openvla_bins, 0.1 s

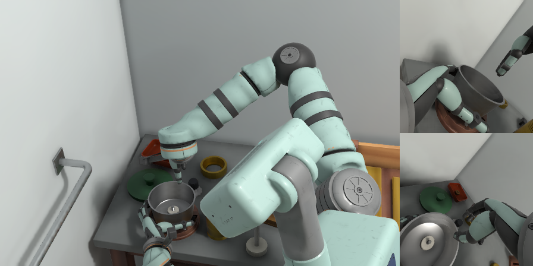R -49 96 1421, 5 79 62, 1 -62 79, 36, tips 13 15 104, 18 63 105, 3 64 105. L -70 189 1421, 57 -39 72, 82 32 -48, 81, tips 13 25 95, 18 -103 95, 3 -104 96. Base. Camera 1072, -5 -78 -62

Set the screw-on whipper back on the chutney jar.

135 123 141 127 125 126 114 128 128 128 128 128 128 128 128 128 128 128 128 128 128 128 255 128 128 128 128 128 128 128 128 128 128 128 128
